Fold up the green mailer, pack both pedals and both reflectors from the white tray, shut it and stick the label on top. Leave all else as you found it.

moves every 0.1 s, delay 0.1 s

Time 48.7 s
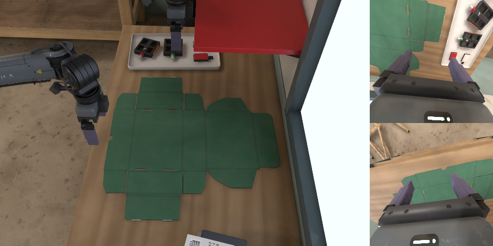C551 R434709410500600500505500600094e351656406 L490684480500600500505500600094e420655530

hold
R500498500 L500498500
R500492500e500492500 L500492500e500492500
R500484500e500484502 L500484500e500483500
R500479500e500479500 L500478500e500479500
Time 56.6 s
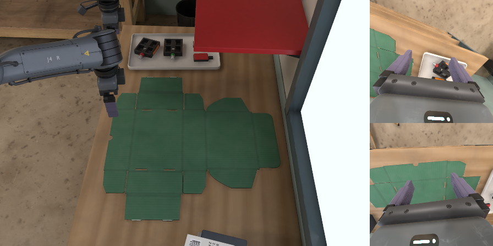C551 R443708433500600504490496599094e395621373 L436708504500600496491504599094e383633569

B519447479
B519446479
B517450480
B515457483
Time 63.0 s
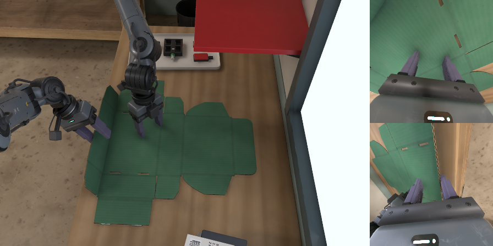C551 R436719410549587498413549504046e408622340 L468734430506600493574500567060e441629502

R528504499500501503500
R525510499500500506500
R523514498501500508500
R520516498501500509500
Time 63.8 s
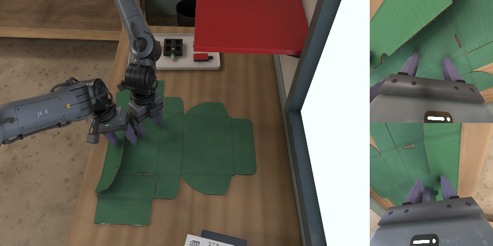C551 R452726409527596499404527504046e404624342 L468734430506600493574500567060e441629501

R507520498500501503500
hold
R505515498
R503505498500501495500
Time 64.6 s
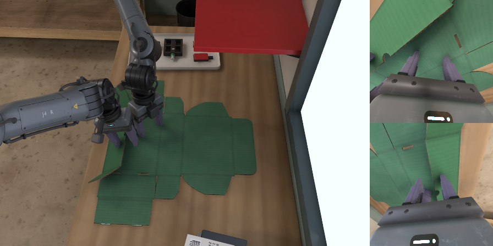C551 R453724409523597499403523505045e402625342 L468734430506600493574500567060e441629502

R482470480513540499500 L498505502499498500500
R481480474513549500500e454491482 L498486505498486499500
R481491474512551501500e457493490 L498464509498472499500
R483496475512552501500e457494496 L495457516497464499500
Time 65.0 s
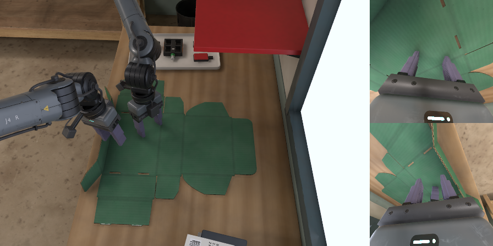C551 R445712401524597501418519554045e386622333 L468732430507599492568501573060e439630505

R483497474511551501500 L487464521496459498500
R482497474510551502500 L477473528497454498500
R482497475510551502500 L472479532497451499500
R485499479509551500500 L470484532496451498500
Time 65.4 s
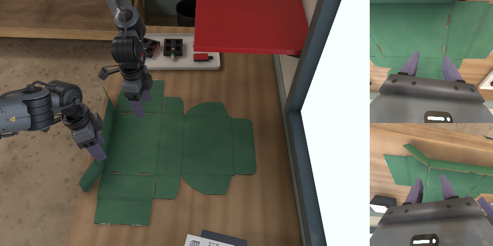C551 R438710390522598500483504598045e366619333 L462716439513599494513504599060e423634520

R488502484507551499500 L468488530497451498496
R490503489506551498500e475501522 L470493525497450498500
R491504491505552498500e480503524 L474498518497451498492
R492504491504552498500e483506528 L476502515498451498500
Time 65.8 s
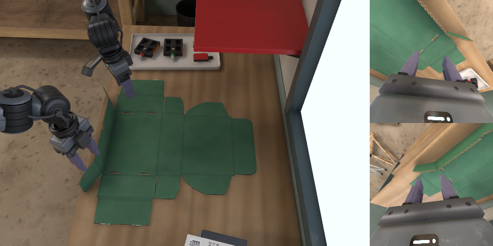C551 R431710383521598495558492581045e350618342 L449710452518598501442510581058e412631534

R491504493504551498500e484507532 L475504514498451499497
R490505493505551498500e486506536 L474504514497451498500
R490505493505551498500e488506539 L473504513498452498496
R490504493504552498500e490506543 L474505513498451499500
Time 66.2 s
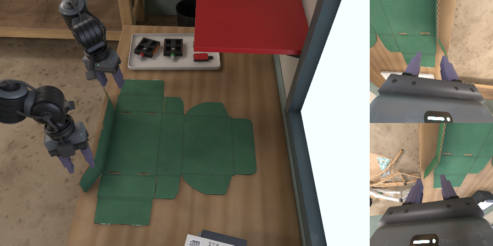C551 R427712379516598487598486513045e342621357 L437711458516598509403514518049e410630535

R490504494504548498500e494505542 L475505511497455499500e480504491
R493503497502529499500e497503526 L484503507499473499500e486503492
R499501498500509500500e501501507 L495501502500491499500e497501495
hold
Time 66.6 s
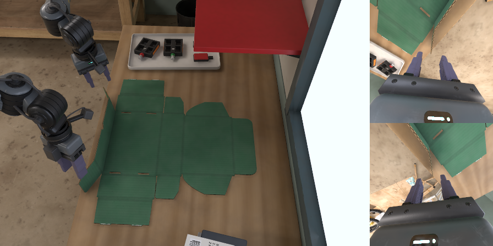C551 R423713377508598485585485449045e339623374 L427713463509599514410515458045e403632533

hold
hold
hold
hold
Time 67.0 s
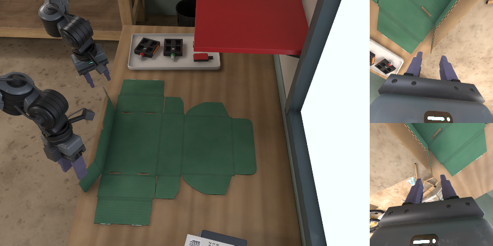C551 R423713376508598484585485449045e339623374 L427713463510598515411515457045e403632532

R501500501
hold
hold
hold
R505519499500500501485 L505518498500499501485
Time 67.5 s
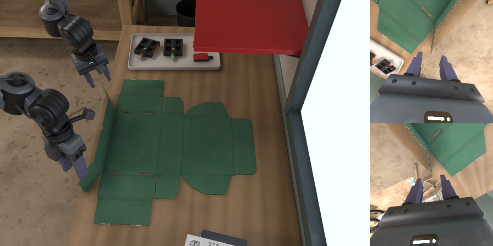C551 R424713377508598484585485449045e339623373 L428713463510598515411515457045e403632532

R510535498500499502468 L508535498500499502468
R508529499 L504530500
R503515500501500501460 L502516500500500501460
R501507501501500500460 L501507500
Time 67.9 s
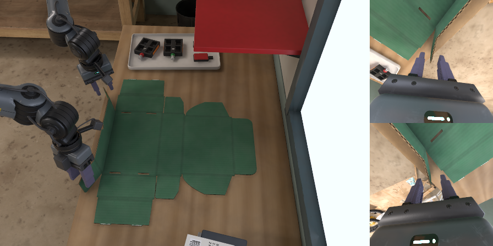C551 R427724376506599484585486450043e345627378 L430723462508599515411514456027e393633525

R500502500500500500472
hold
hold
hold
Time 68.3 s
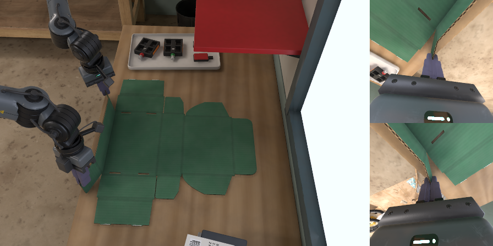C551 R427725376506599485585487450005e346627379 L430725462507599515411513457002e392633524

R500500499500499500500 L501501500500501500500
R504499497498491500500 L504500502501509500500
R510498496497481500500e504501475 L510500504503519500500
R516497495495470500500 L516499504505530500500
R521498496494460500500 L521498502506539500500e536498516
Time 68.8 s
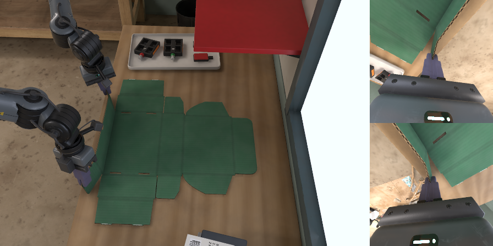C551 R428725375508598483592486463002e347627374 L432725463510598516406514470002e396633526

R524497500494455500500 L524497499506545500500
R524497504494454500500 L525497495506547500500
R523497509494453500500e522496464 L523497490506547500500
R521497513493452500500e525495465 L521498486507548500500
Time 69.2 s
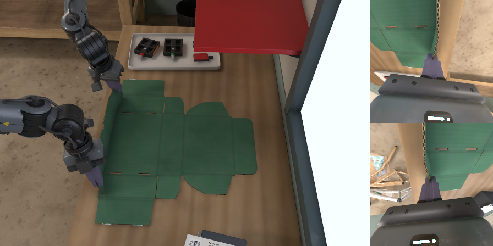C551 R439723375519596482595486528002e354627357 L442723463521597516408514536002e412632532

R518498517494453500500e525496471 L517498482507548500500
R515498520494453500500 L514498479507547499500
R511499523493453500500 L509499477507547499500
R507499524493454500500 L506500475507547499500e532493490
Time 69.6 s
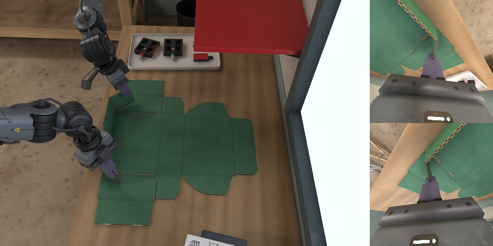C551 R447722381529595490550493586002e366625343 L450722456530595507456507590002e426629532

R502500525494454500500 L501500475507547500500e532492487
R499501526494454500500 L496501475507547500500
R494501525493454500500 L492502476507547500500
R490502523493453500500 L488502477507546499500
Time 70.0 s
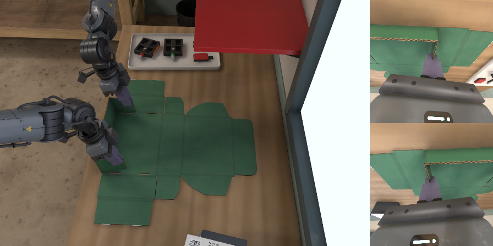C551 R449722392532595503480504598002e376623336 L451722445531595495528496596002e440626527

R486503521493453500500 L484503480507547499500e525492480
R484503518493455501500 L481503483507546500500e524491479
R483503514494459501500 L481504488506541500500e520492480
R486503509495470500500 L485503492505531500500
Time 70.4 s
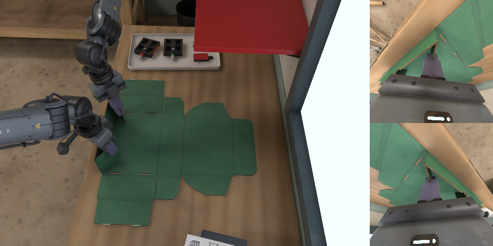C551 R443723401525596514420513559002e386621332 L444723436524596485584488553002e450623519

R500501501500500500500 L499501499500501500500
R511499494504528501500 L511499505496472500500
R518498488506544500500e484505506 L518498512494457500500e481508517
R516498485507547500500 L516498516493455500500e480507518
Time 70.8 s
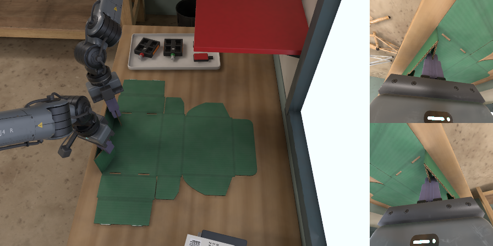C551 R442723401524596514417512554002e386620332 L444723436523596484587487548002e450623519

R512498482507547500500 L513499519493455500500e478507518
R508499480507547499500 L510499521493455500500e477507516
R505500479506545499500 L507500521493456500500e478506514
R502500480506541500523 L504500520494461500523
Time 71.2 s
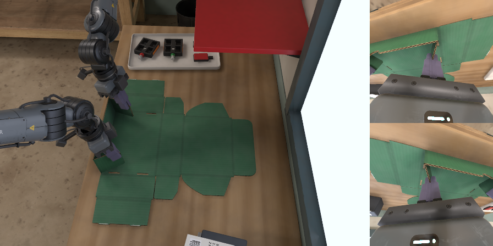C551 R447722394531595505472505596002e378622335 L450722444530595493537495593002e441626527

R500500487504526500500 L501501512497476500500
L500501504
hold
hold
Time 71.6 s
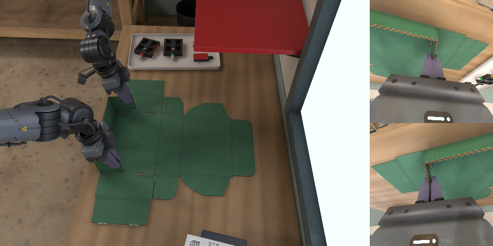C551 R448722388531595498509499600015e372623338 L451722450531595499500501600010e435627530

hold
hold
hold
R506481499 L506480500
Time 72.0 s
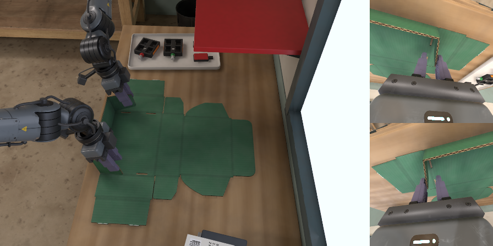C551 R448722388532595498510499600025e372623338 L451722449532595499500500600025e435627530

R513464497500500500530 L514463500499500501530
R522471492501499504500 L523471503499501504500e486499515
R526487488502498509500 L527487508500502509500e479505505
R531497485502498512540 L533497512499503512540e481509494
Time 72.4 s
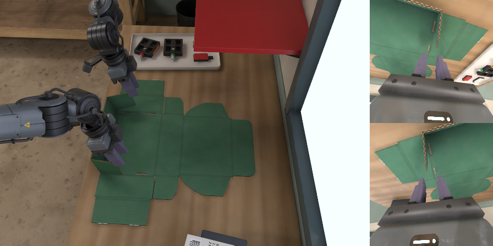C551 R455711386528596499509498600038e371623337 L458711450527596498502502600027e432626535

R534505483502497514540 L537505514499504513540e488511482
R534513485503497513535 L536513513499503512540e500509476
R532522489502498508500 L532522509499502508531e514502480
R529532494 L530532504500501504500
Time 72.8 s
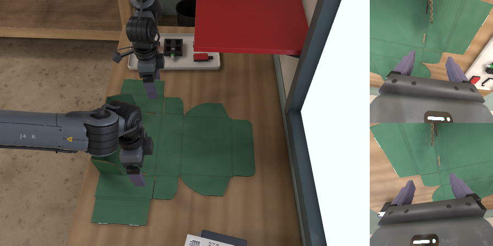C551 R470715379510599504506496600094e385632352 L474715456509599495505504600085e427630529

R526540498500500501500 L527540501
R520539498 L520539499
R510531500 L510530499
R501521501 L502520499
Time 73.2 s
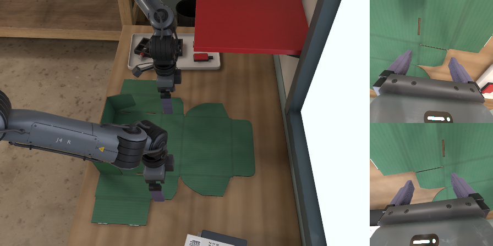C551 R480731378508600504505496600094e402631356 L484731456507600496506504600094e436630519

R498512502 L498512498
R500505502 L500505498
R500504505 L500503495
R500504507 L500503492
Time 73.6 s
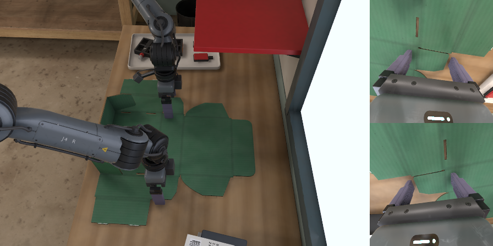C551 R480735378507600502506497600094e405631358 L484735456507600497506503600094e438630516

R500503510 L500503489
R501503512 L499503490
L499503494
hold
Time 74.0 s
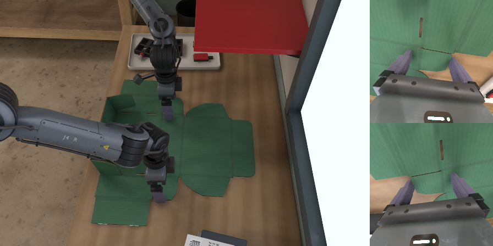C551 R480735379507600502506498600094e405631358 L484735454507600497506503600094e438630514

hold
R500502506501500499500 L499502496500500499500
R500499507500500499500 L499499496501499499500
R500495507499500499500 L499495495501499499500
R500490508499500499500 L499490494501500499500
R500483509502500499500 L499482490498500499500
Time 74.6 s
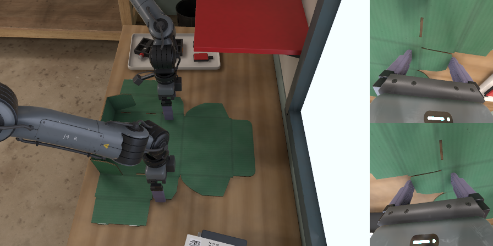C551 R480734380507600500506500600094e405631358 L484734454507600499505500600094e438630514

R500478513505499499500 L499477487495500500500e498499508
R500476518507499499500 L499475483493501500500
R500479518509499500500 L499477482491501500500
R499492504510499500500 L498490495490500500500
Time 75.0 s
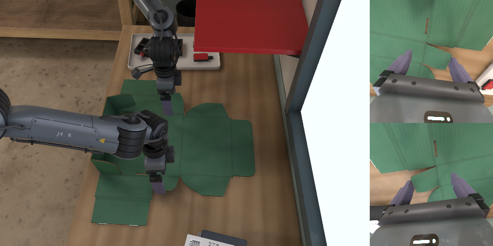C551 R480725382508600502505497600094e401632358 L484725451508600497506503600094e437630517

R498507488509500499500 L499506511491500500500
R498523484507500499500 L500523517493500500500
R500531488506499499500 L501531512494500500500
R501520498 L500520501
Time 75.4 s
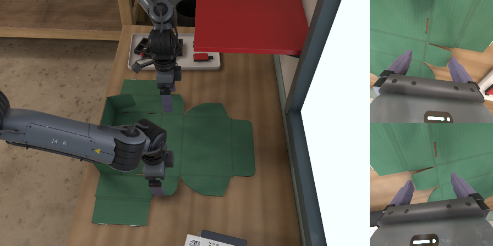C551 R479727380508599514504486599094e401632357 L484727454507599485506514599094e435630522

R500502507502500500500 L499502492498501500500
R500485511505500500500 L499486489495501500500
R500475512509500499486 L500475489491500501486
R500474515511499499500 L498473486489501501500
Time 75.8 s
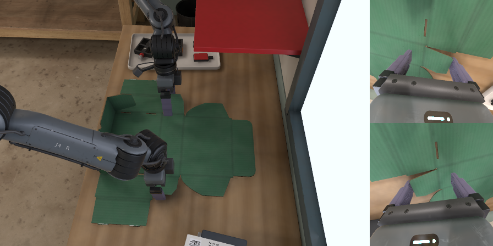C551 R480730381509598520504479598094e402631358 L484730452507598479507520598094e434630522

R500477517511499500476 L498476484488501501476
R501481520511499500500 L498481481489501501500
R501486523510499500469 L499486477491501500481e501500498
R501495524506499500500 L499495474494501500500
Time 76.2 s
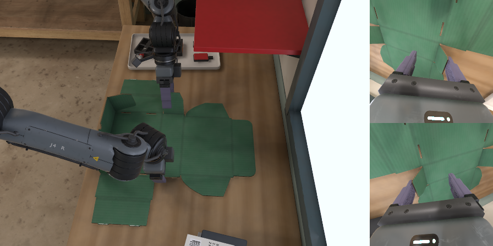C551 R480719388509593536503464593076e401632359 L483719445505593463508536593070e432630526

R502503524503499500479 L499503475496500500480
R501511520500500500500 L499511480500500500500
R501517515497501500479 L499517486504500500479
R500521510494501500500 L500521490506499500500
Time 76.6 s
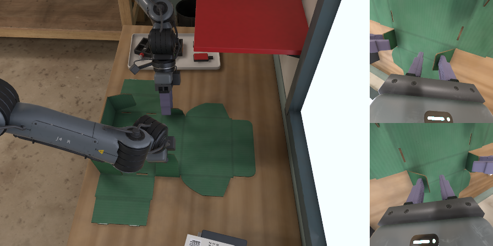C551 R481720398509591541502459591041e402633363 L482720435505591458508541591040e433631520

R500521507491500500493 L500521493508499499494
R500520505489501500500 L500520496511499499500
R500517504487501501500 L500517497513499499500
R500513502487501501500 L500513498513499499500
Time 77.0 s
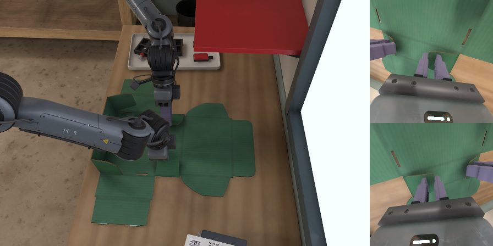C551 R481729402509595529503471596020e404633367 L482729431506595470508529595020e436631509

R501510501489501500500 L500510499511499500500
R500506500494501500500 L500506500506499500500
R500501499500500500500 L500501501501500500500
R499480494507500499500 L500481506493500500500
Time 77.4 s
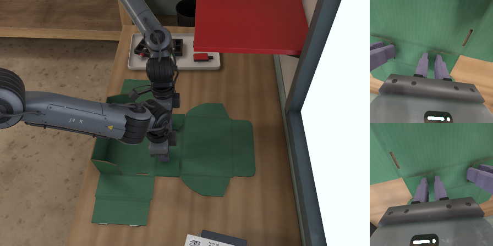C551 R481732403508599513504486599019e405633369 L482732431506599486507514599020e438630501

R499456486512499499500e481502485 L500456514488501500500e487503549
R497449477509499499500 L499448525491501500500e487500550
R495454468503500500532 L498454532497500500531e487498540
R484471458496500502500 L489471541504500502500
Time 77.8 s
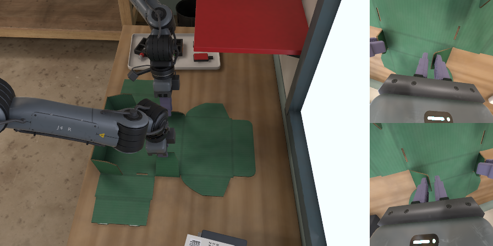C551 R480717397509596525503475597020e399634364 L482717437506597475507525597020e434631517

R474489451490500504540 L480489550510500503540
R468501449488500506540 L474501553512500504540
R467508451489500506540 L472508553512500504540
R468518457492500504540 L473518547509499503540
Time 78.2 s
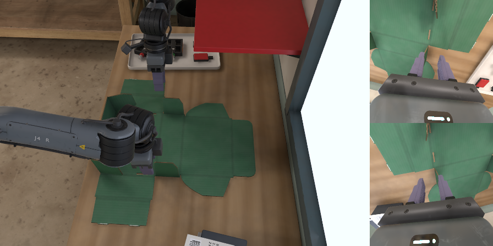C551 R470710377504599513505487599042e392633357 L475710457503599486506514599043e427630529

R469529464495501502537 L473529540506499502537
R470540473497500501500 L473540532
R474544479499500500500 L476544524e495493516
R485536488 L486536514
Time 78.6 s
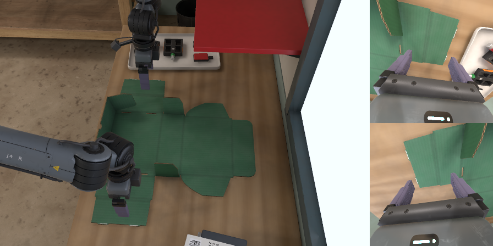C551 R456723361500600504505496600094e383630348 L463723475500600496505504600094e421628539

R496525497 L497525503
R502514502 L501515498
R501508503 L500507497
R500504506 L499503494
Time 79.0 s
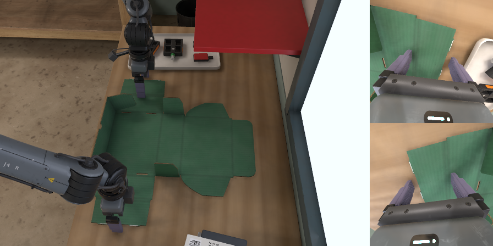C551 R453735358500600504506496600094e383629347 L460735478500600496505504600094e421627539

R500503510 L498503490
R500503513 L498503488
R500503514 L498503488
L498503490
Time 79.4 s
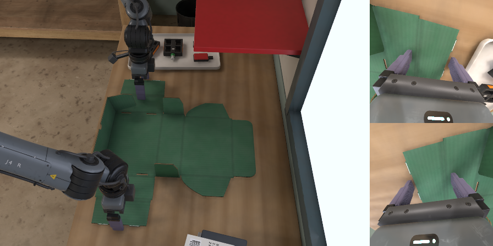C551 R453735360500600503506497600093e383630348 L459735476500600497505503600093e421628537

hold
hold
R500501505501500500500 L499501494500500500500
R500499505500500500500 L500499493501501500500
